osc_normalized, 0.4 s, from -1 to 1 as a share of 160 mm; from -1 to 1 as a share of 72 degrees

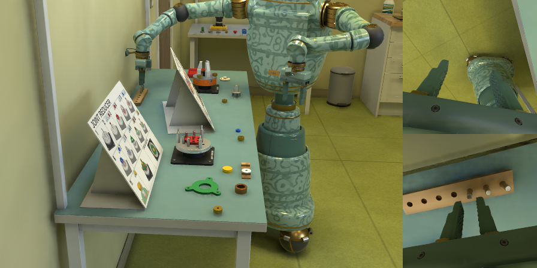R 447 -565 897, 2 -5 -100, -86 -51 1, 22. L 467 236 965, 0 0 -100, -17 -99 0, 66. Base. Camera 2172 918 1538, -78 -51 -37, -55 83 2

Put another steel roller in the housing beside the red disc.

[-0.001, -0.013, -0.060, -0.005, 0.005, 0.000, 0.61, 0.000, 0.000, 0.000, 0.000, 0.000, 0.000, -0.19, 0.000, 0.000, 0.000]
